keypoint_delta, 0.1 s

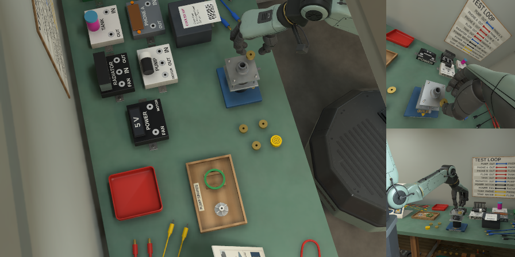R 175 1412 762, 0 100 -1, -99 0 17, 31, tips 20 31 149, 30 81 149, 8 81 150, -13 48 80. Base. Camera 1591, 1 94 35, 100 -1 0

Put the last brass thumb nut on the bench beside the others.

R500509506505500498496500502t500500500m500500500r500500499
